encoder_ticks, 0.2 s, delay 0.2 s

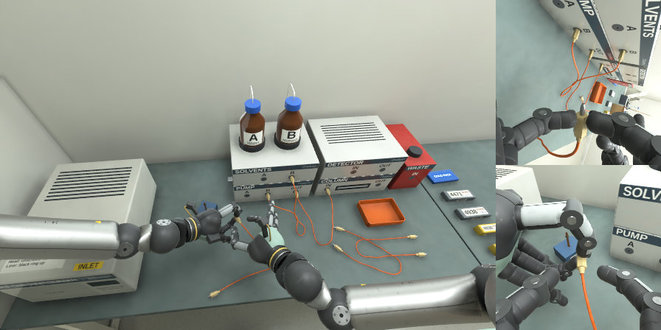R joints 27 45 -94 126 48 -38 115, 444 -25 189, 79 46 -42, 50 -86 0, 36, tips 0 -28 145, 23 103 129, 0 26 147, -23 103 129. L joints 71 43 -123 112 14 -16 -115, 486 -9 162, 42 -75 -50, 25 -44 86, 7, tips 0 16 128, 23 -87 141, 0 -8 130, -23 -84 143. Torso joints 853. Base. Camera 132 -7 797, 66 -6 -75, -10 -100 0
2350,2559,974,3480,2589,1616,3362,36,0,-28,145,23,103,129,0,26,147,-23,103,129,2859,2539,643,3324,2206,1871,745,7,0,16,128,23,-87,141,0,-8,130,-23,-84,143,853,0,0,2048

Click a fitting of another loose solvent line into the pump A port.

2386,2583,1005,3432,2433,1663,3632,24,0,-21,145,23,102,129,0,19,147,-23,103,129,2859,2540,643,3325,2206,1871,745,0,0,12,126,23,-89,140,0,-1,126,-23,-88,140,853,0,0,2048
